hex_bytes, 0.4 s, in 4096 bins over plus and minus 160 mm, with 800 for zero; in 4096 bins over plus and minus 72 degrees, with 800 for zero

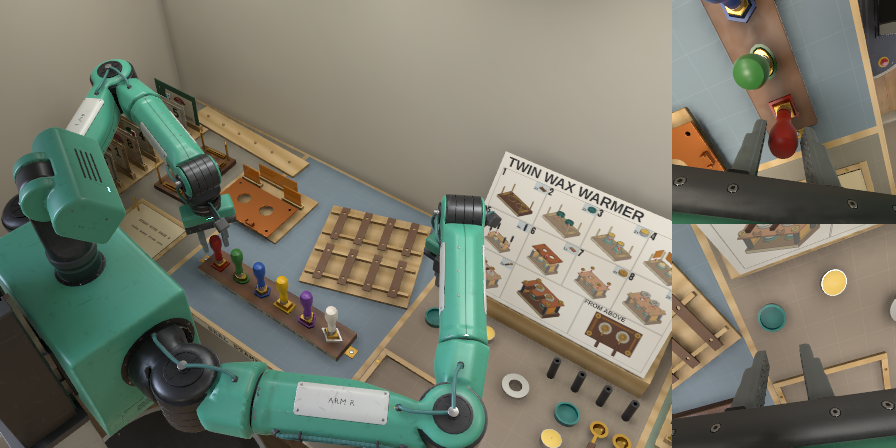R 216 1021 780, 0 100 0, 71 0 -71, 32. L -286 1069 943, 1 100 0, -94 1 -35, 35. Base. Camera 1166, -1 73 68, 100 1 0

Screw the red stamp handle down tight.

800800800800800800B637FE7FD7FD7F9809B5DDC2800800800
